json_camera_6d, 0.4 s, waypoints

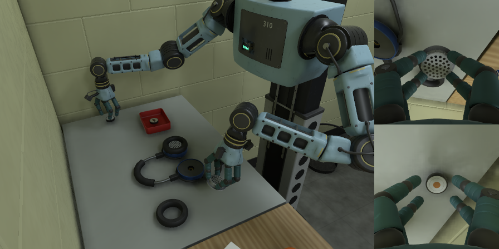R -353 -52 1275, 3 83 56, -77 -34 54, 43, tips 19 -30 130, 19 30 131, -19 30 131, -19 -30 130. L 94 165 854, -26 84 47, 55 53 -65, 28, tips 19 22 130, 19 -22 131, -19 -22 131, -19 23 131. Base. Camera 705, -3 -83 -56
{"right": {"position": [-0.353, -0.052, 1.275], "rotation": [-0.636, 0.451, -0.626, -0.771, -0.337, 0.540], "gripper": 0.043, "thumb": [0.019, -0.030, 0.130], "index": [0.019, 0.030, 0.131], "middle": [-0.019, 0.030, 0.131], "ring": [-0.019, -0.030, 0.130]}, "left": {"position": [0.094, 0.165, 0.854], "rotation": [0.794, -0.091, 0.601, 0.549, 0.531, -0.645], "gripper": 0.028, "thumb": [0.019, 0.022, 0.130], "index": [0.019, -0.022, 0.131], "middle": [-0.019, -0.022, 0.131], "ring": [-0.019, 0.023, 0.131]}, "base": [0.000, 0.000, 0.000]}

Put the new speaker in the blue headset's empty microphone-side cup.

{"right": {"position": [-0.352, -0.034, 1.287], "rotation": [-0.636, 0.452, -0.626, -0.771, -0.337, 0.540], "gripper": 0.030, "thumb": [0.019, -0.023, 0.131], "index": [0.019, 0.022, 0.131], "middle": [-0.019, 0.020, 0.131], "ring": [-0.019, -0.023, 0.131]}, "left": {"position": [0.094, 0.165, 0.854], "rotation": [0.794, -0.091, 0.601, 0.549, 0.532, -0.645], "gripper": 0.014, "thumb": [0.018, 0.008, 0.126], "index": [0.024, 0.003, 0.120], "middle": [-0.014, 0.003, 0.121], "ring": [-0.014, -0.003, 0.120]}, "base": [0.000, 0.000, 0.000]}
